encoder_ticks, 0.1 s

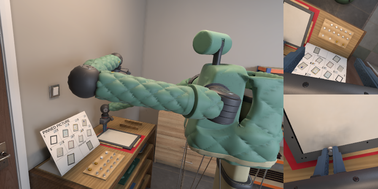R joints 53 52 -69 79 70 -77 36, 832 -479 43, 0 0 -100, 20 98 0, 10. L joints 99 21 -85 110 -79 95 -90, 635 -98 510, 0 0 -100, 0 100 0, 110. Torso joints 857. Base. Camera 317 983 794, 13 -96 -25, -99 -15 6
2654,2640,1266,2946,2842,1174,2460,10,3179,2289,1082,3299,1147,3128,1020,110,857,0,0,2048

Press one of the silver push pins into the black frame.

2654,2640,1266,2947,2842,1173,2460,25,3180,2290,1083,3301,1147,3128,1021,110,857,0,0,2048
